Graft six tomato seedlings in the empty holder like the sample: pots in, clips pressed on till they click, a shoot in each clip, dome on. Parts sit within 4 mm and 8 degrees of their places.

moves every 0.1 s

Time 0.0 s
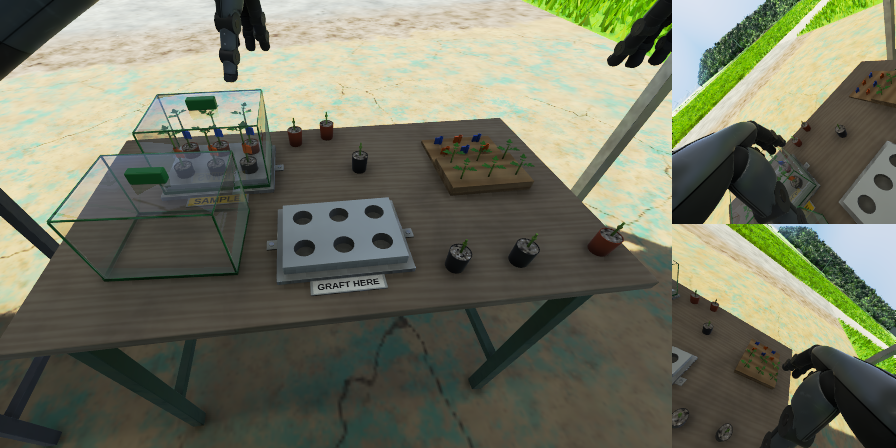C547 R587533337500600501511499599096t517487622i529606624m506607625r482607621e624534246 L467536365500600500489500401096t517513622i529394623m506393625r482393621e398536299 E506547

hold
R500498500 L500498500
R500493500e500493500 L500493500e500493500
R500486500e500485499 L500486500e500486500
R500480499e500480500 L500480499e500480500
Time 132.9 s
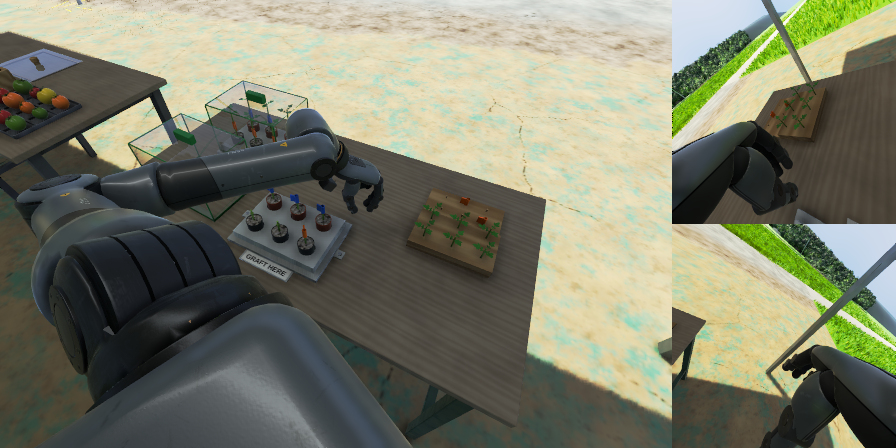C550 R637531243501600500578499562096t517487622i529606623m506607625r482607621e598532153 L516624369501600498406500465018t517471623i525436625m506436624r487460567e412575318 E552550

L549506519501486500500
L549505519501486499500
L548505518501486499500
L548506518501486500500
L549506518501487500500
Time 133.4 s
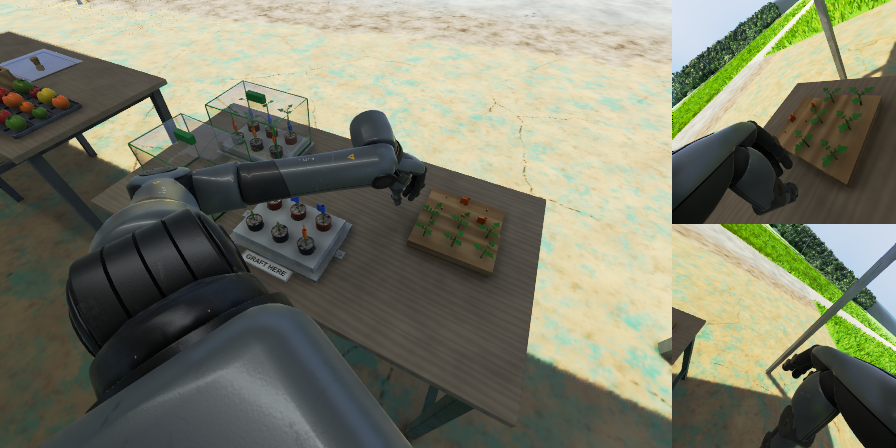C550 R637531243501600500578499562096t517487622i529606623m506607625r482607621e598532153 L542627379501600498419500442018t517471623i525436625m506436624r487460567e434584333 E552550

L550505518501487500500
L550505517501486500500
L550505517501486500500
L549506517501487500500
L548507517501486500500
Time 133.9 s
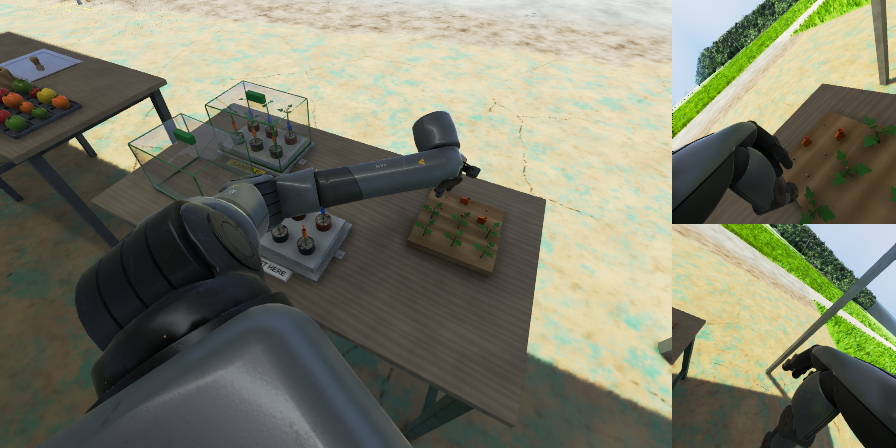C550 R637531243501600500578499562096t517487622i529606623m506607625r482607621e598532153 L568630389500600499436500423018t517471623i525436625m506436624r487460567e464592338 E552550

L548509517501484500500
L544512515501486501500
L537515512501489501500
L527517509501493500500
L515517504
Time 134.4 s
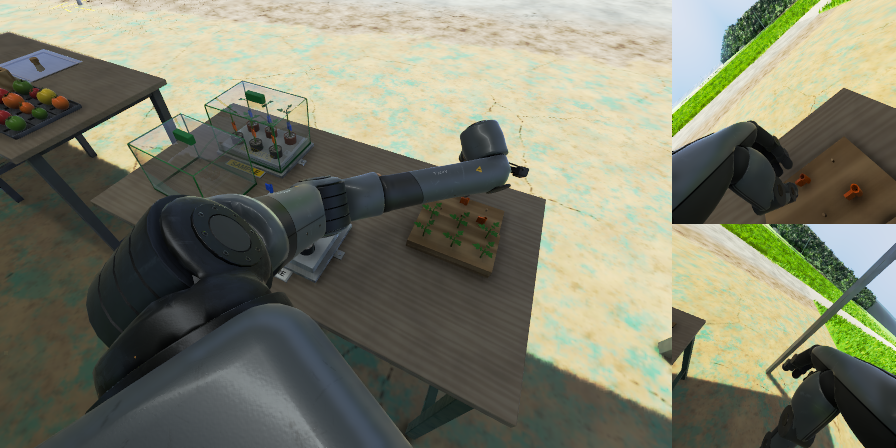C550 R637531243501600500578499562096t517487622i529606623m506607625r482607621e598532153 L587637396499600500453500412018t517471623i525436625m506436624r487460567e492591336 E552550

L506514501501499499500
hold
L500502500500500500500
hold
hold
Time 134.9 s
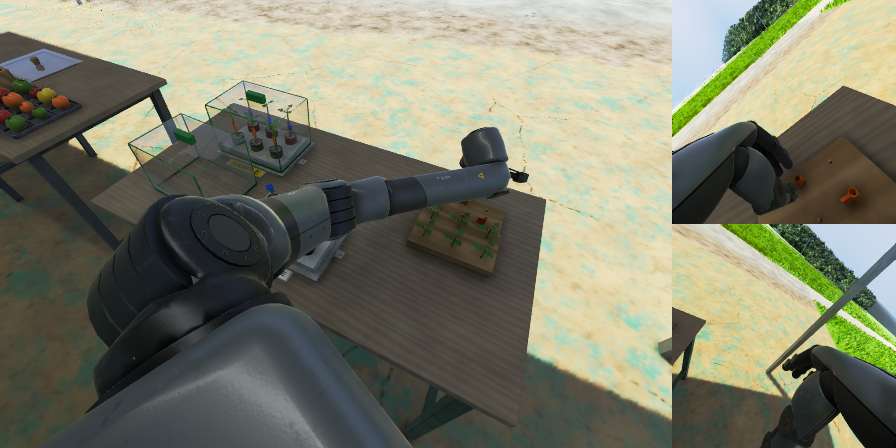C550 R637531243501600500578499562096t517487622i529606623m506607625r482607621e598532153 L588639396500600500453500412018t517471623i525436625m506436624r487460567e495591334 E552550

L501508501
L501515503
L501518503
L500516501
L500510500
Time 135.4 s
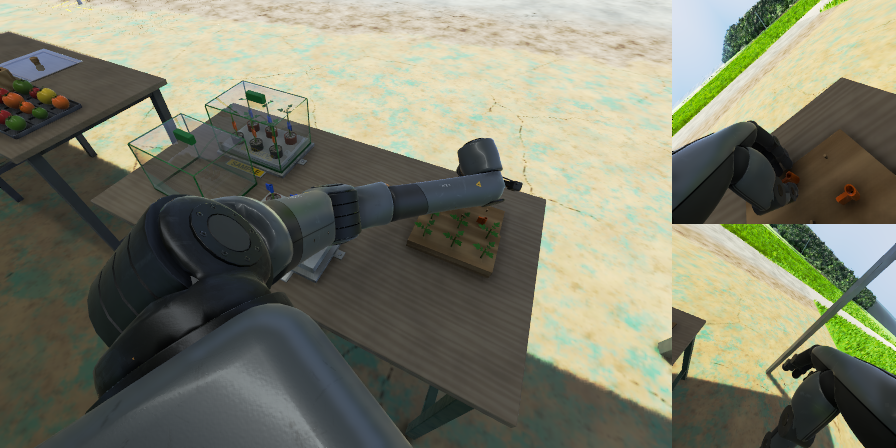C550 R637531243501600500578499562096t517487622i529606623m506607625r482607621e598532153 L588646397500600500453500412018t517471623i525436625m506436624r487460567e497592333 E552550

hold
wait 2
Lt500498500i500503500m500502500
Lt500496500i500505500m500504500
Lt500496500
Lt500496500i500505500m500504500
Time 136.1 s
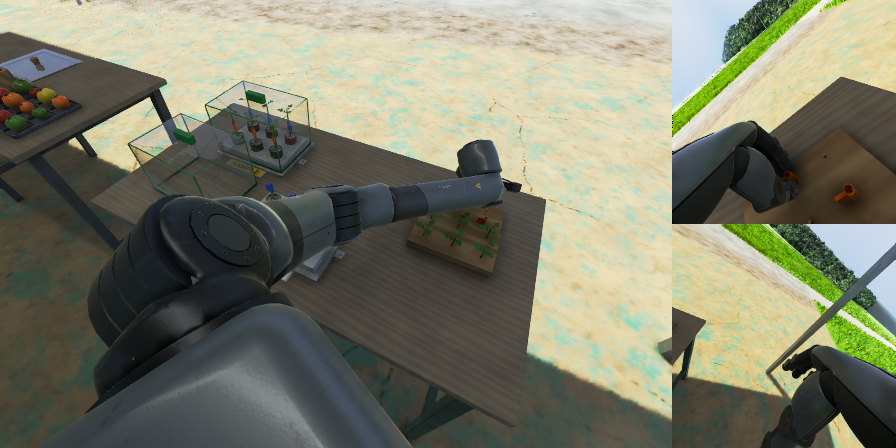C550 R637531243501600500578499562096t517487622i529606623m506607625r482607621e598532153 L588647397500600500453500412013t517468623i525439625m506439624r487460567e497592332 E552550

Lt500496500i500505500m500504500
Lt500496500i500505500m500504500
Lt500496500m500504500
Lt500501500i500500499m500504500
Lm500504500
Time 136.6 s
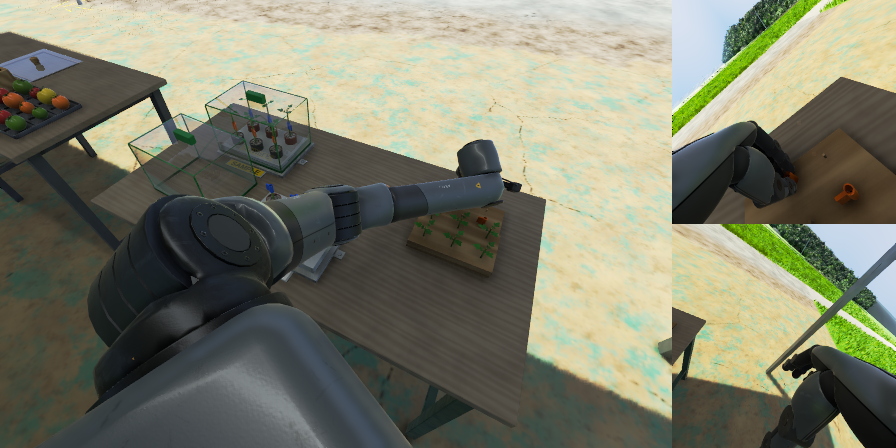C550 R637531243501600500578499562096t517487622i529606623m506607625r482607621e598532153 L588647397500600500453500412005t516465624i524444625m506445624r487460567e497592332 E552550

Lt501496499i500504499m500500499
Lt501491498i500506499m500501499r500500498
Lt501490498r500500497
L500499500t501492498
L500493500i499506498r500500497
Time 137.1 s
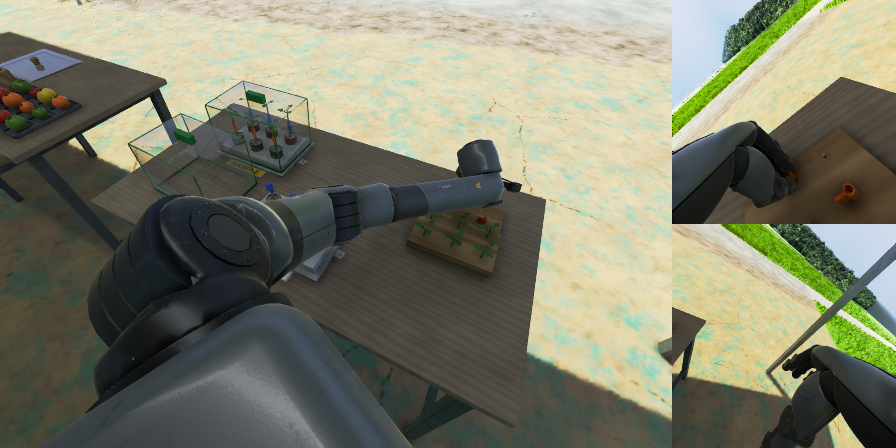C550 R637531243501600500578499562096t517487622i529606623m506607625r482607621e598532153 L588647397500600500453500412003t516464624i524444625m506446624r487460564e497592332 E552550

L499486500r500500497
L492479498500501500500t501494498
L483476495500503500500r500500497
L469477492500508499500e456502513
L458481490500512499500
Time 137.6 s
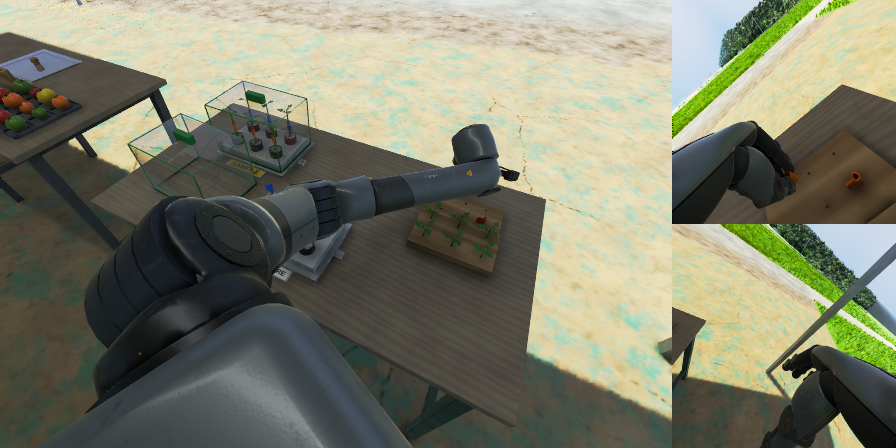C550 R637531243500600501578499562096t517487622i529606623m506607625r482607621e598532153 L581637395501600501448501415003t516464624i524444625m506446624r487460560e485592336 E552550

L451486488499513500500r500499498
L449489487499513500500
L449491487499513499500
L449492487499513499500
L448492487500513500500
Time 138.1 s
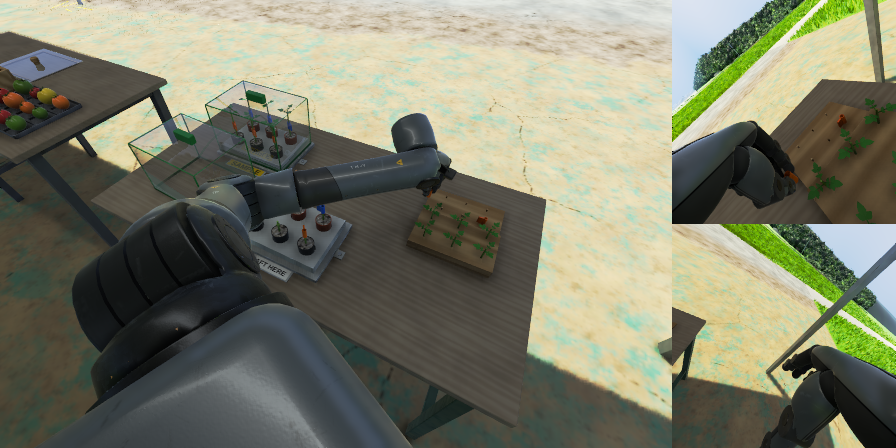C550 R637531243500600501578499562096t517487622i529606623m506607625r482607621e598532153 L555631389502600500429502429003t516464624i524444625m506446624r487459558e453591337 E552550

L448492486500512500500
L448492486499512499500
L449492487499512499500
L449492487499512500500
L449492487499513500500
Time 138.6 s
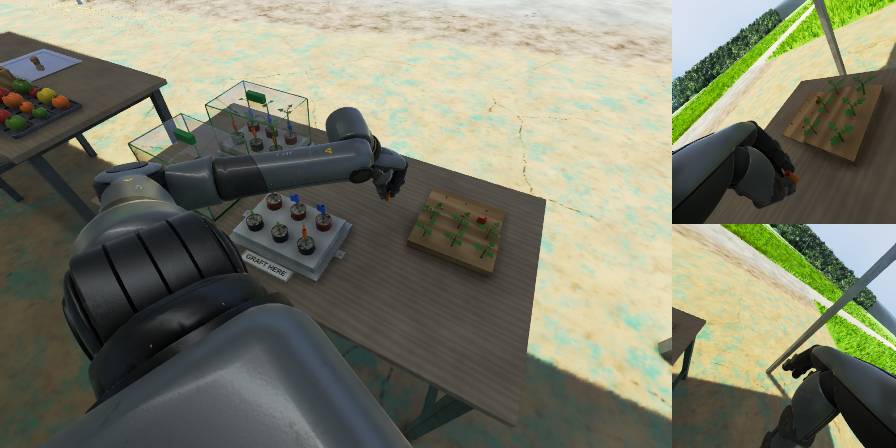C550 R637531243501600501578499562096t517487622i529606623m506607625r482607621e598532153 L527626381503600500415502447003t516464624i524444625m506446624r487459558e424578329 E552550

L449492487500513500500
L449492487500512499500
L448492487499512499500
L448492488499512500500
L448492488500512500500
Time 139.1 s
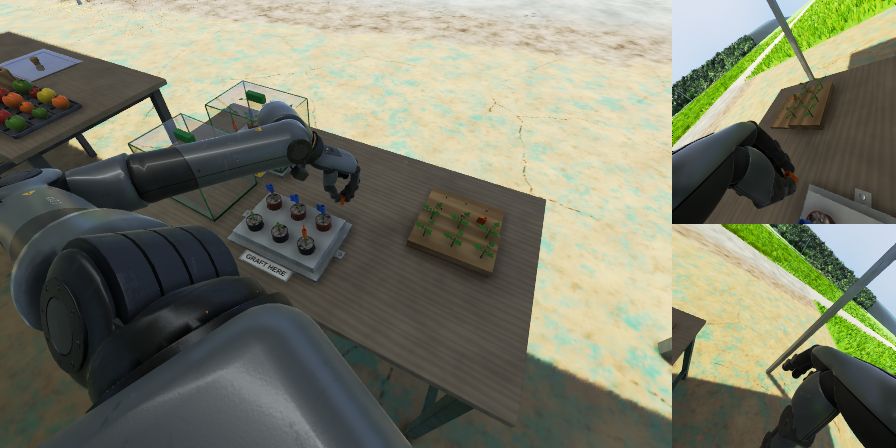C550 R637531243501600501578499562096t517487622i529606623m506607625r482607621e598532153 L500622374504600499405504468003t516464624i524444625m506446624r487459558e406569312 E552550

L448492488500512500500
L447493487499513500500
L448495488499514499500e492511469
L453501489499512499500i499507497r500499500e497518472
L460507491499510500500e499514479
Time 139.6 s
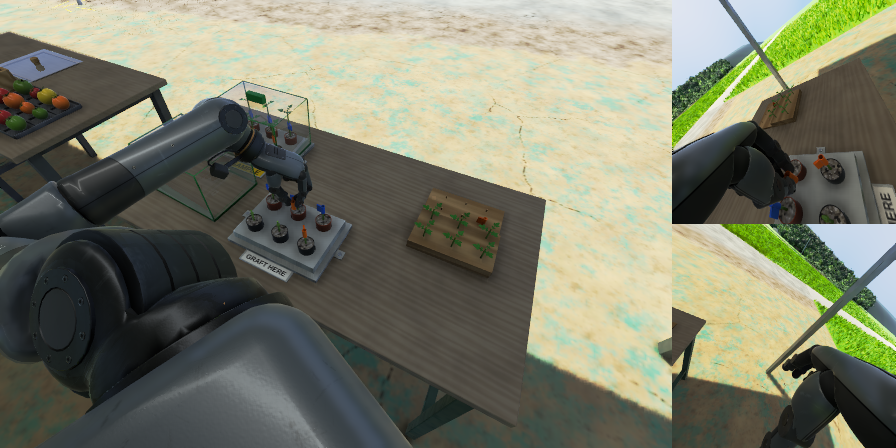C550 R637531243501600500578499562096t517487622i529606623m506607625r482607621e598533153 L474619367505600498401505491003t516464624i524444625m506446624r487459558e400574294 E552550

L473512494499506500500e499507487
L486514497
L495510499500501500500
hold
hold
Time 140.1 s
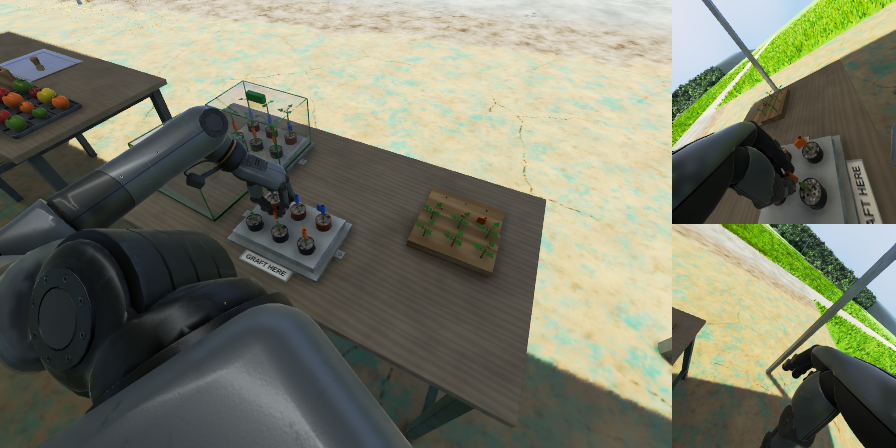C550 R637531243501600500578499562096t517487622i529606623m506607625r482607621e598532153 L466624365505600498400505497003t516464624i524445625m506446624r487458558e399576290 E552550

hold
L499503499500500502500
L498505498501500503500e501505496
L499506499e504511496
L502506501e505512499
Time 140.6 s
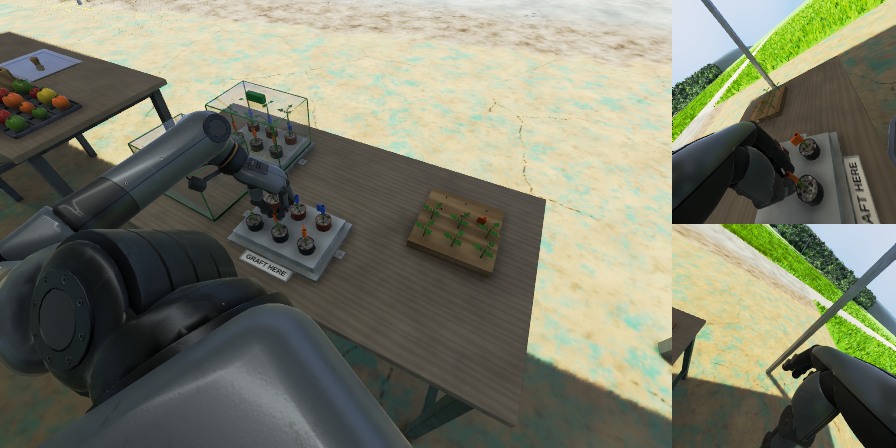C550 R637531243501600500578499562096t517487622i529606623m506607625r482607621e598533153 L466626365503600499400503497003t516464624i524445625m506446624r487458558e400579289 E552550

L503506502500500501500e503507501
L502505502
L500504500
L499504499
hold
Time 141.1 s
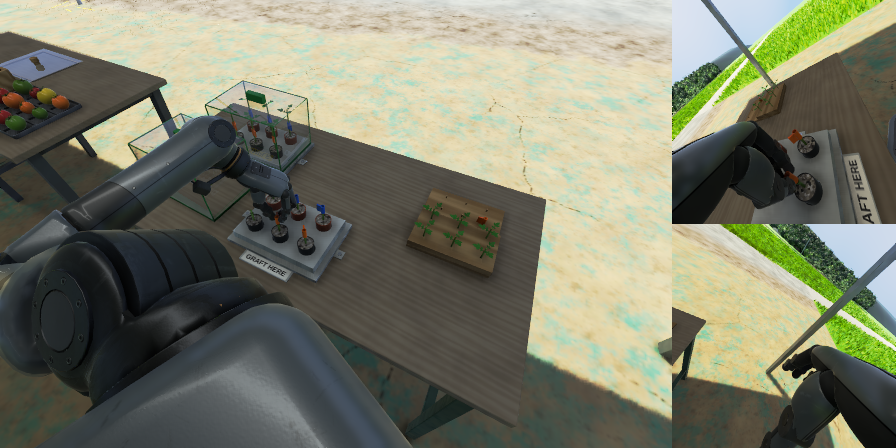C550 R637531243501600500578499562096t517487622i529606623m506607625r482607621e598532153 L466629365502600499400502497003t516464624i524445625m506446624r487458558e401581289 E552550

hold
hold
L500500500t502491498i499507498m500502499
L500501500t503485495i499510496m500505497
L500503499t504481493i499513495m500507496
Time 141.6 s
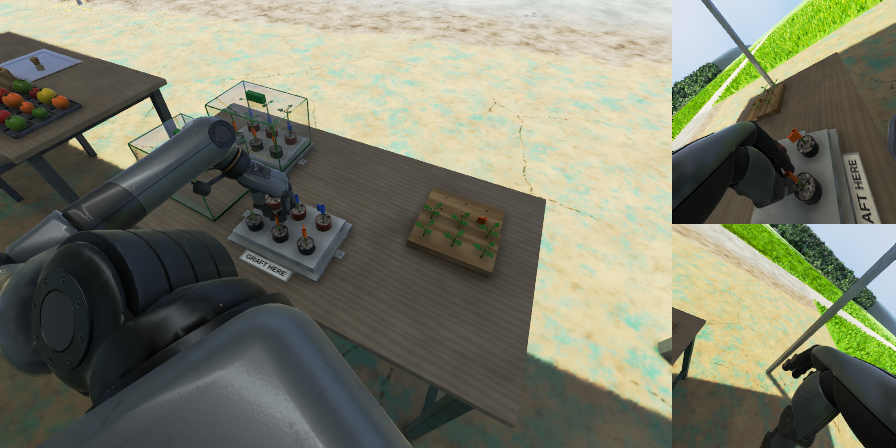C550 R637531243501600500578499562096t517487622i529606623m506607625r482607621e598532153 L466629365502600499400502497001t516464623i524445625m506447623r487458558e401581289 E552550

L500504500r500500499
L500505500
L500507500r500499499
L500508500i499513495m500505498
L500509500
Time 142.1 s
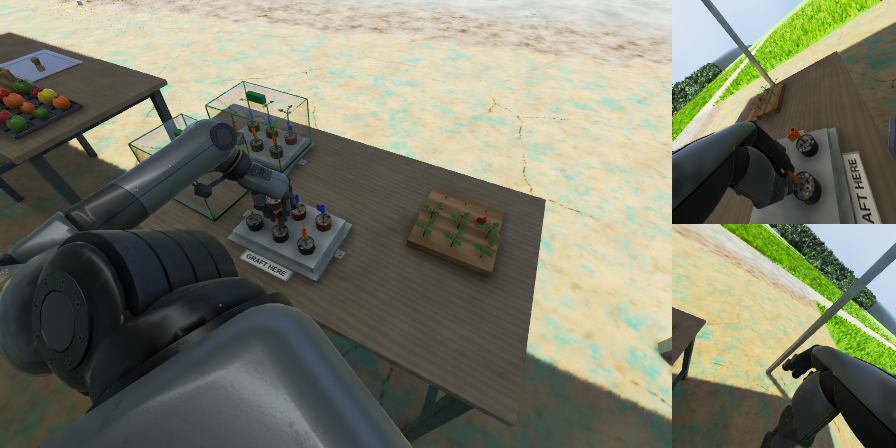C550 R637532243501600501578499562096t517487622i529606623m506607625r482607621e598533153 L466630366502600499400502497000t516463623i524445625m506448622r486457557e401581290 E552550

L499509500
L499507499
L499503499
L499499500
L500496500
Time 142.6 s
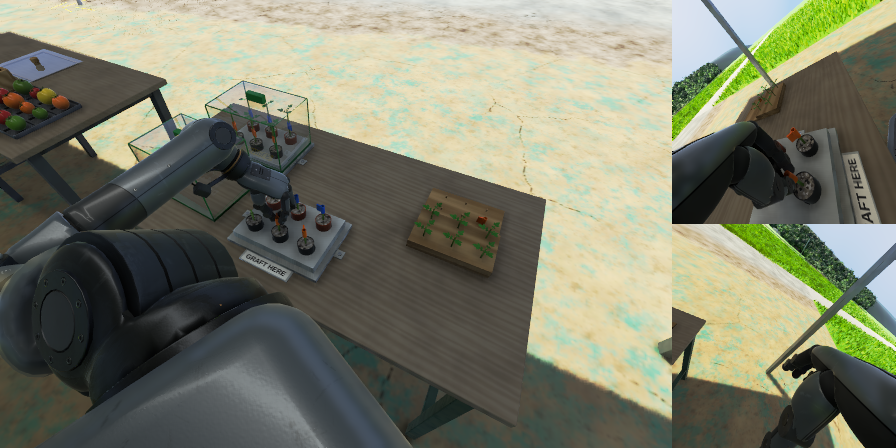C550 R637531243501600500578499562096t517487622i529606623m506607625r482607621e598532153 L466630365502600499400502497000t516463623i524445625m506448623r486457557e401581289 E552550

L500493500
L500493499t503488496i499512495m500501499r500500499
hold
hold
hold
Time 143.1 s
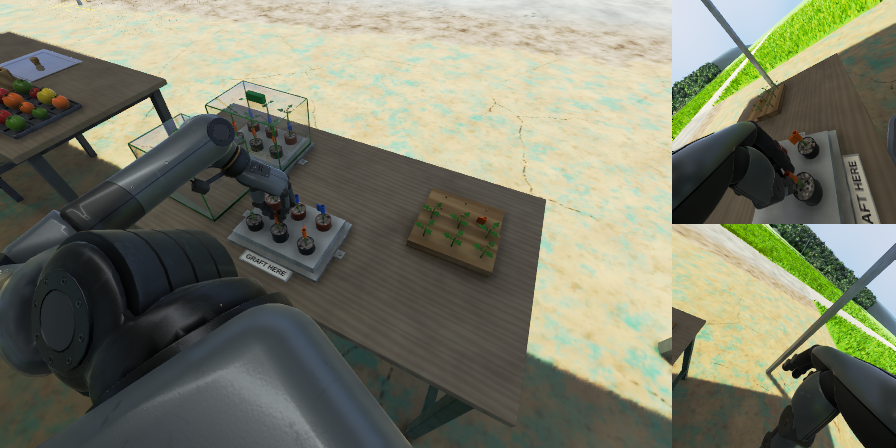C550 R637531243501600501578499562096t517487622i529606623m506607625r482607621e598532153 L466628365502600499400502497001t516464623i524445625m506447623r486457556e401581289 E552550

L500502501
L501504501t503486496
L501504501
L500503500m500503499
L500503500t504485495i499512495
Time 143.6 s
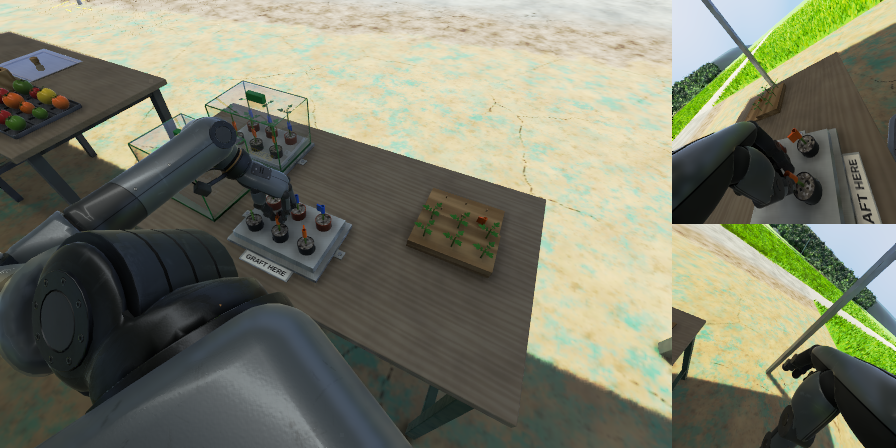C550 R637531243501600500578499562096t517487622i529606623m506607625r482607621e598532153 L466629366502600499400502497001t516464624i524445625m506447623r486457556e401581290 E552550

L500503500
Lt504484495i499513495
Lt504482494m500504499
Lt504481493i499514494m500504498
hold
hold
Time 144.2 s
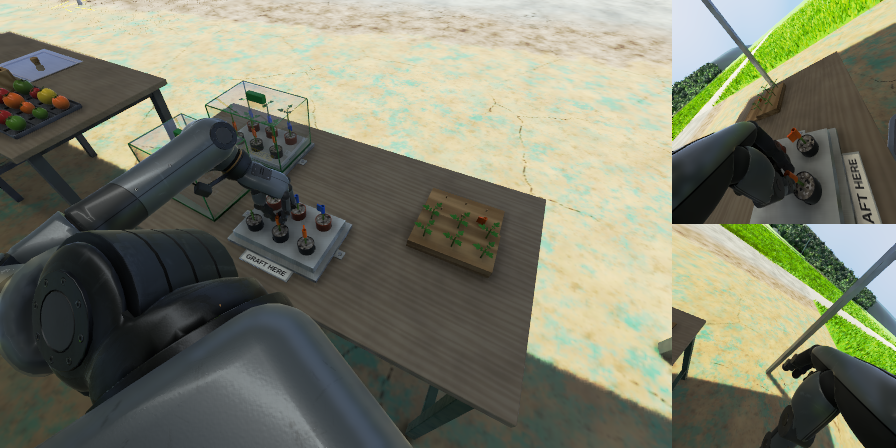C550 R637531243501600501578499562096t517487622i529606623m506607625r482607621e598532153 L466630366502600499400502497002t516464624i524444625m506448623r486457556e401581290 E552550

Lt503486496i499511496m500502499
Lt501495499i500504499m500501500
Lt500501500i500499500m500499500
Lt500501500i500499500m500499500
Lt500502500i500498500m500498500
Lt500502500i500498500m500497500
Lt501505499i501493499m500493500r500501502
Lt501506500i501493500m500491501r500501505
Lt501503500
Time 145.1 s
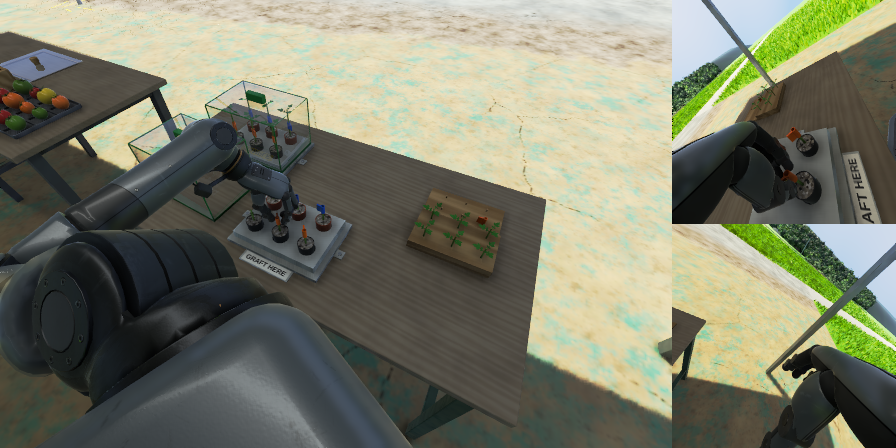C550 R637531243501600500578499562096t517487622i529606623m506607625r482607621e598532153 L466630366502600499400502497014t517469623i525438625m506441623r487458558e401581289 E552550

Li500498500r500501505
L500498500m500498501r500501505
L500491500r500501505
L502484500r500501504
L514482501500498500500
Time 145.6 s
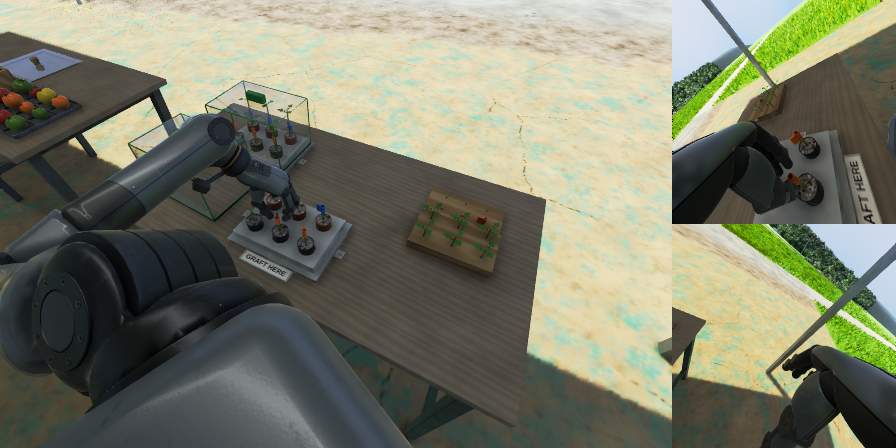C550 R637531243501600500578499562096t517487622i529606623m506607625r482607621e598532153 L467627366502600499400502497018t517470624i525436625m506436625r487459566e401581290 E552550

L528485503500495500500
L541491505500491500500
L549497505500487500500
L552501505500486500500
L553502505501486500500
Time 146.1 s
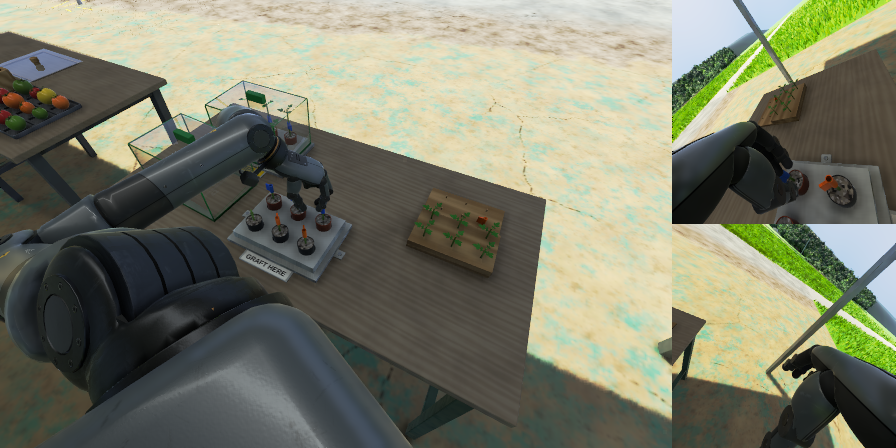C550 R637531243501600500578499562096t517487622i529606623m506607625r482607621e598532153 L488623368501600499402501480018t517470624i525436625m506436625r487460566e404581299 E552550

L553503506501487500500
L553503506500488500500
L553503506500488500500
L553503506501488500500
L553503506501487500500
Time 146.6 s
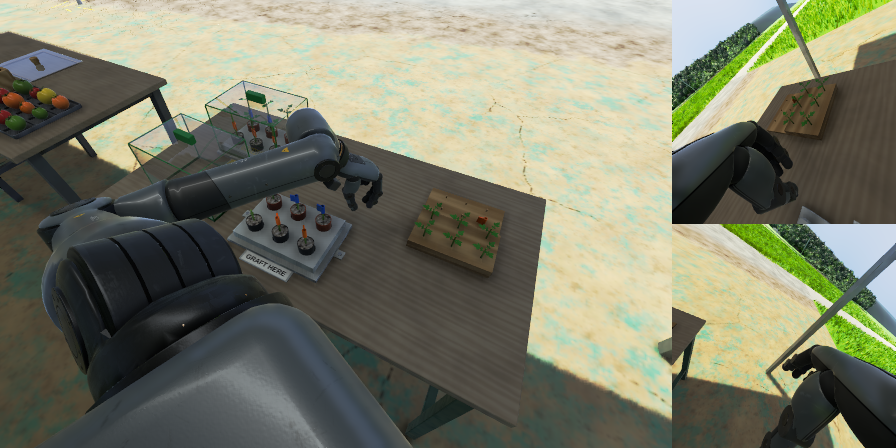C550 R637531243501600500578499562096t517487622i529606623m506607625r482607621e598532153 L516624371501600499409500458018t517470624i525436625m506436625r487460566e416584317 E552550

L553503505501487500500
L553503505501488499500
L554503506500488499500
L554503506500488500500
L554503505501488500500
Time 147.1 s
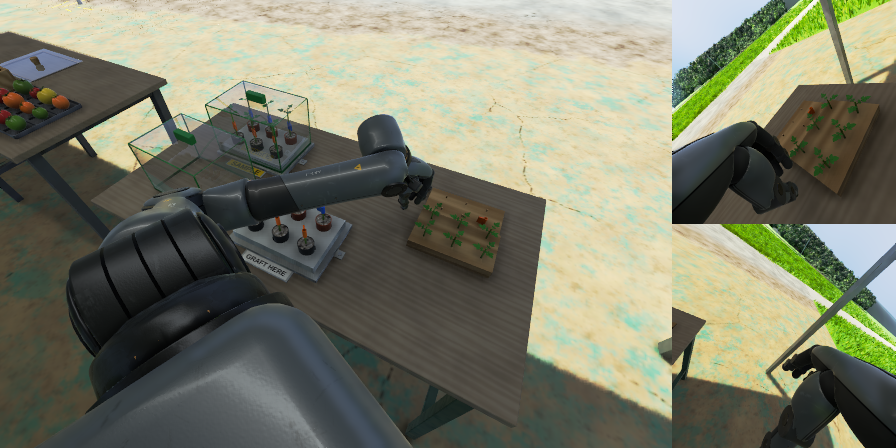C550 R637531243501600500578499562096t517487622i529606623m506607625r482607621e598532153 L545625374501600499421500438018t517470624i525436625m506436625r487460566e441592331 E552550

L553503505501488500500
L553503505500488500500
L553504505500488500500
L553505505500487500500
L553507505501486500500
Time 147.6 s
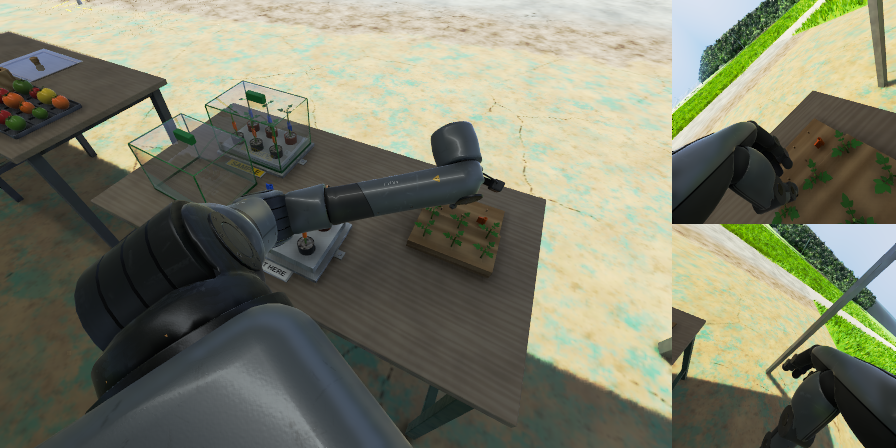C550 R637531243501600500578499562096t517487622i529606623m506607625r482607621e598532153 L573627377500600499438500422018t517470624i525436625m506436625r487460566e472597334 E552550

L551511504501486500500
L543518503501489501500
L533524503500492500500
L519524502500496500500
L507520500501498500500
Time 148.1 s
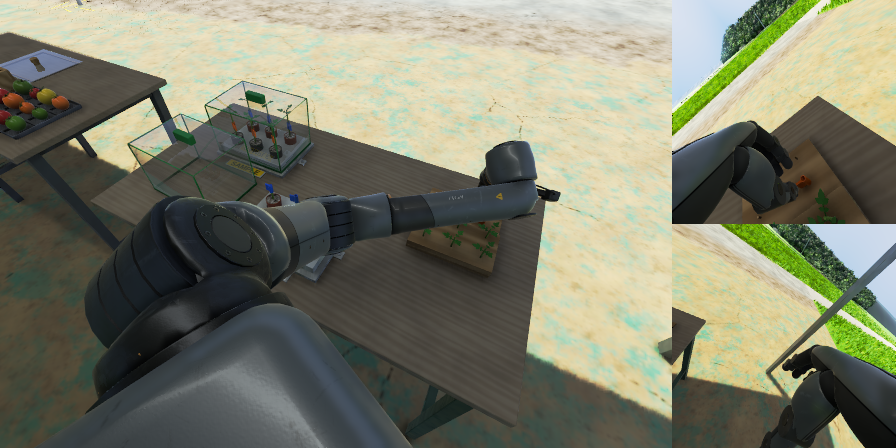C550 R637532243501600500578499562096t517487622i529606623m506607625r482607621e598532153 L593636379499600500453499412018t517470624i525436625m506436625r487460566e495596330 E552550

L501512500
hold
hold
hold
L501505502
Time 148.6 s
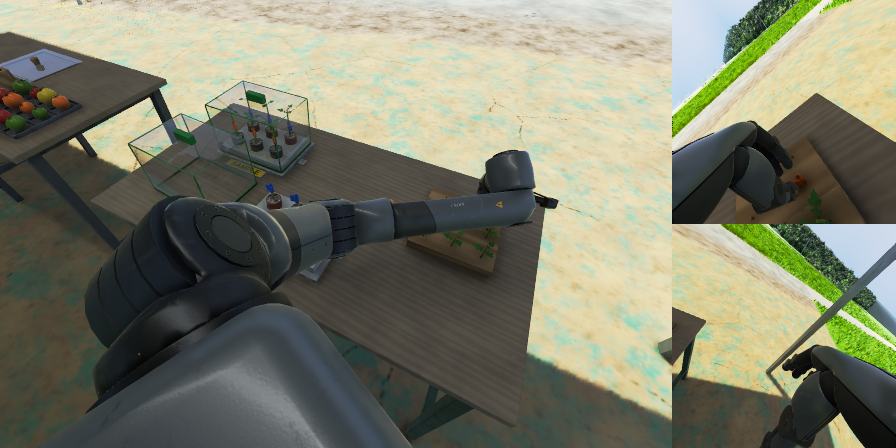C550 R637531243501600500578499562096t517487622i529606623m506607625r482607621e598532153 L594639379500600500453500412018t517470624i525436625m506436625r487460566e496597329 E552550

L502511504
L501514503
L501514502
L501513501
L500511500
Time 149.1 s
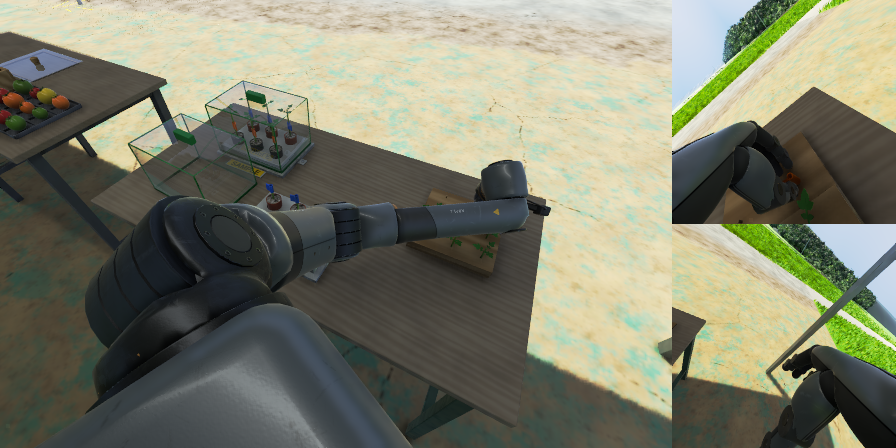C550 R637531243501600500578499562096t517487622i529606623m506607625r482607621e598532153 L595647380500600500453500412018t517470624i525436625m506436625r487460566e497597328 E552550

L499506500
hold
hold
L500500500t500497500i500503500m500503500
Lt500494500i500505500m500505500
Lm500505500
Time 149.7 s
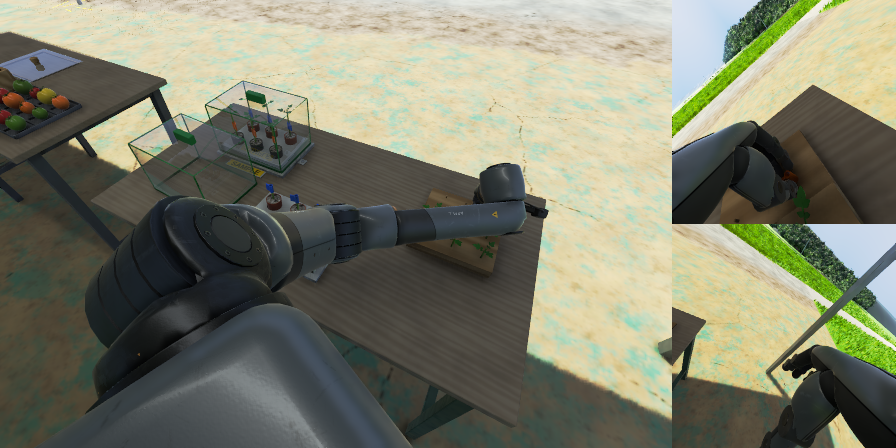C550 R637531243501600500578499562096t517487622i529606623m506607625r482607621e598532153 L595648380500600500453500412011t517467624i525439625m506440625r487460566e497597327 E552550

Lt500495500i499505500m500506500
Lt500495500i499505500m500506500
Lt500500499i499505500m500506500
Lt500498500i500503500m500503500
Lt501494498i500503499m500501499r500500499
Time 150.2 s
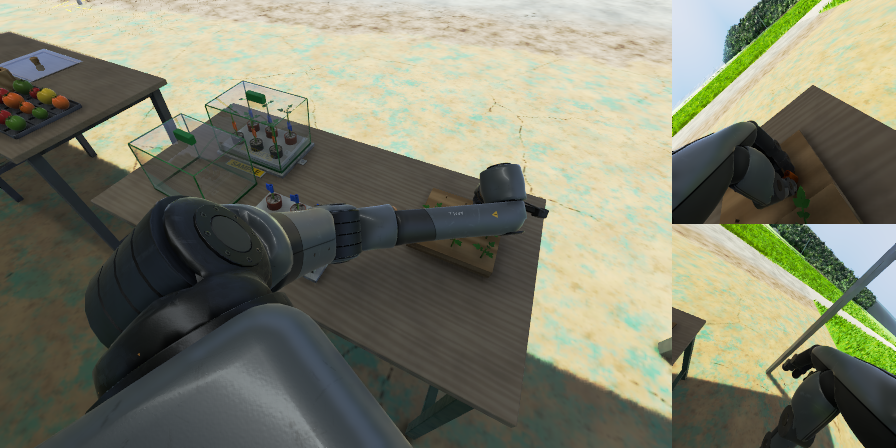C550 R637531243501600500578499562096t517487622i529606623m506607625r482607621e598532153 L595648380500600500453500412004t516466624i524444625m506446625r487460566e497597327 E552550

L500499500t501491498r500500497
L500493500t501493498
L499485500r500500497
L497476500500501500500i500504498m500501499r500500497e494494509
L492470500t501496499
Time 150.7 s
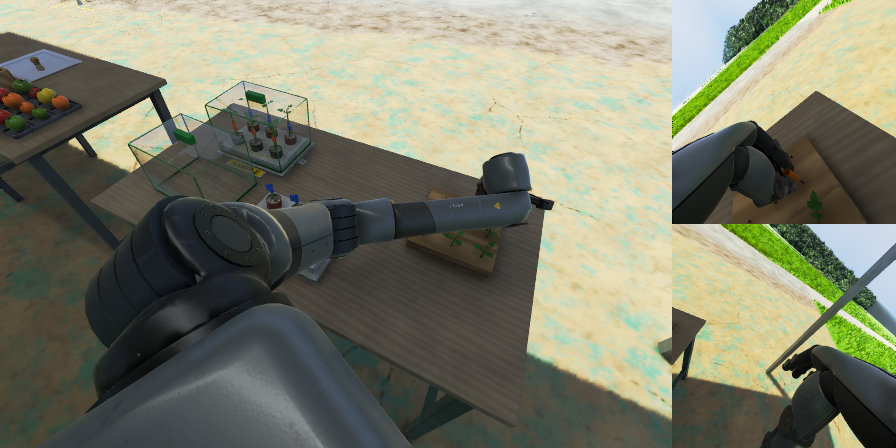C550 R637531243501600500578499562096t517487622i529606623m506607625r482607621e598532153 L594642380500600501453500412003t517463624i524442625m506445624r487460563e496596329 E552550

L480467499499503500500
L466469499499504500500r500499499
L455476499500505499500t500494499r500499499
L449484498500506499500t501494498r500499498
L446491498500506500500t501493498i500505499m500501500r500499498
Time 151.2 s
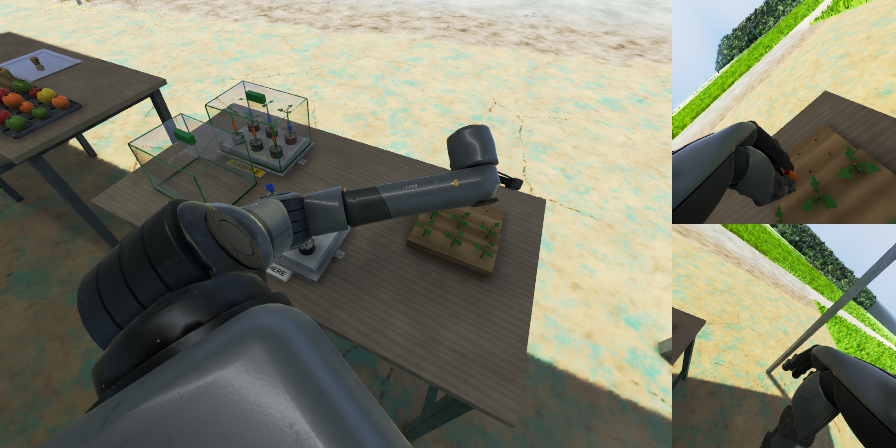C550 R637531243501600501578499562096t517487622i529606623m506607625r482607621e598532153 L573627379501600501445501416002t517463624i524442625m506446624r487459560e476598334 E552550

L446495498500506500500m500502500
L447496497500505500500e444496497
L447496498499505500500m500502499r500500499
L446496498499505500500
L446496498500505500500
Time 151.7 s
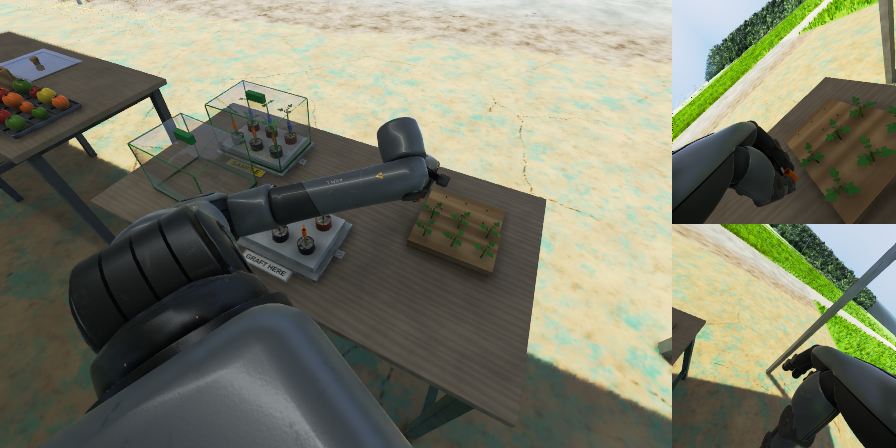C550 R637531243501600501578499562096t517487622i529606623m506607625r482607621e598532153 L544625378502600501437502422002t517463624i524442625m506446624r487458558e446595331 E552550

L447495498500505500500
L447495498500505500500
L447496497500505500500
L447496497500506500500
L447496498500506500500
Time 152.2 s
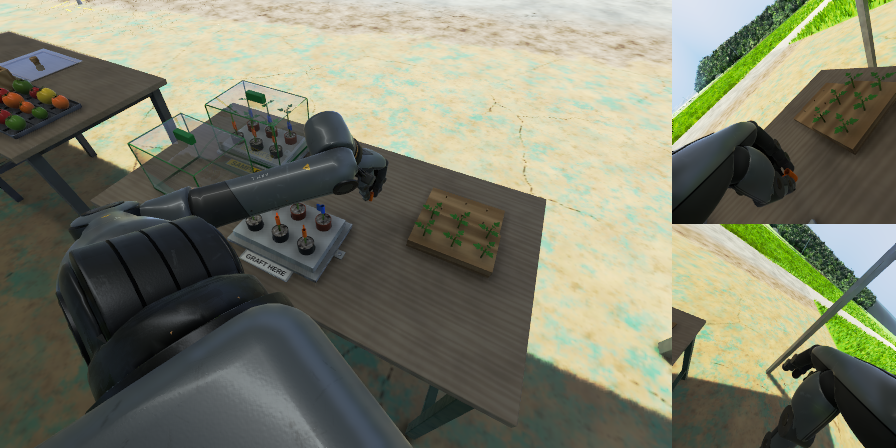C550 R637531243501600501578499562096t517487622i529606623m506607625r482607621e598532153 L519622377503600501431503428002t517463624i524442625m506446624r487458558e420588318 E552550

L447496498500505500500
L447496498499504500500
L447496498500505500500
L447496498500505500500i499506498m500501500
L447495498500505500500
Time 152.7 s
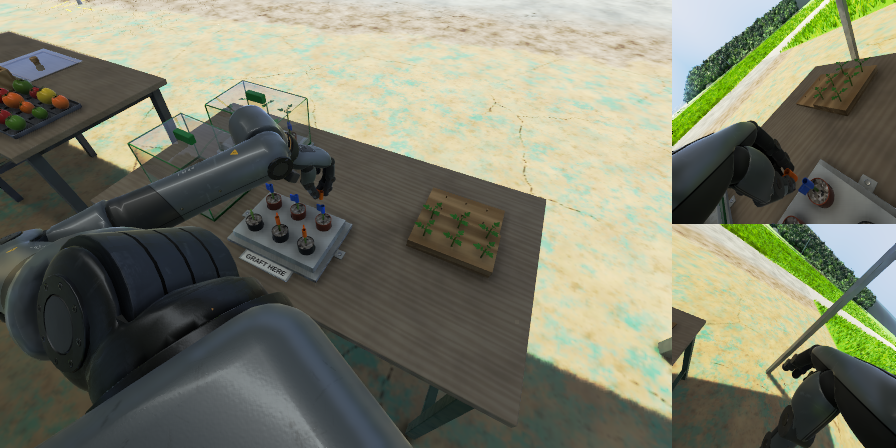C550 R637531243501600500578499562096t517487622i529606623m506607625r482607621e598532153 L487620376504600501423504436002t517463624i524442625m506446624r487458558e404581299 E552550

L447495498500505500500
L447496498500505500500e493500469
L448497498500506500500e499509472
L448500497500506500500e503513476
L452505497499506500500e506515482
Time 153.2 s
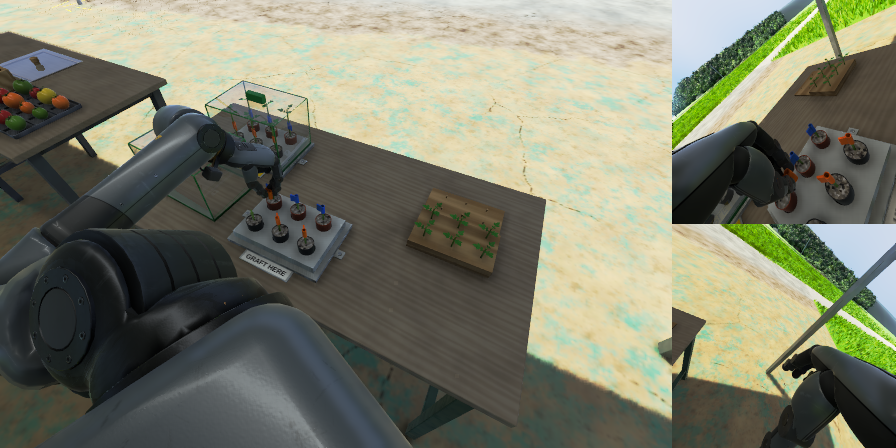C550 R637531243501600500578499562096t517487622i529606623m506607625r482607621e598533153 L459619375505600501417505444002t517463624i524443625m506446625r487458558e401582282 E552550

L459510498499505500500e505511488
L474514499e502505493
L487515500
L496509500
hold
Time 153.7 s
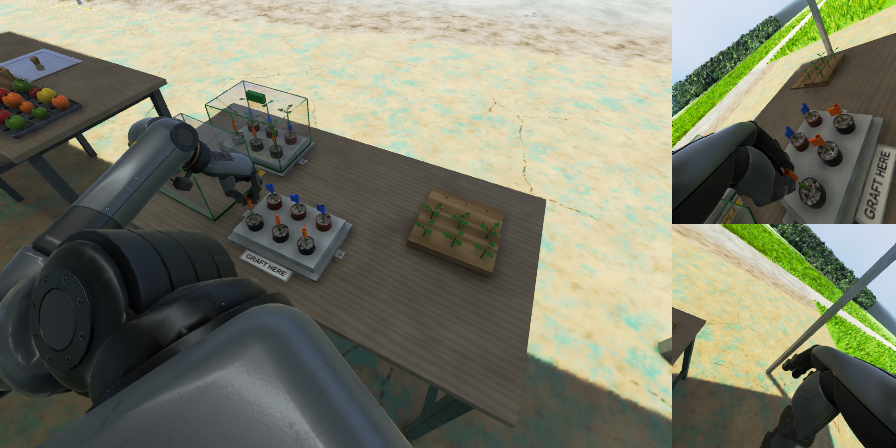C550 R637531243501600500578499562096t517487622i529606623m506607625r482607621e598532153 L449624374506600500415505447002t517463624i524443625m506446625r487458558e402586278 E552550

hold
L500500500
hold
L498502499501500499500
L497503498501500497500
L497503497501500497500
